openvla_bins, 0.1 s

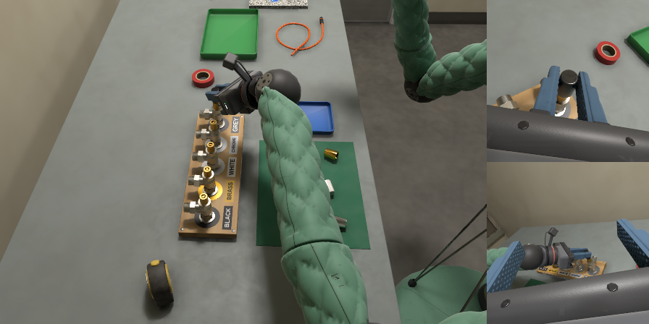R 166 -435 839, -88 42 -23, -45 -58 67, 110. L -64 -161 947, -63 -13 77, 67 -58 45, 21. Camera 753, -2 -63 -77

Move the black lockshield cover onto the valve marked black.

128 128 128 128 128 128 255 128 127 126 128 128 128 0
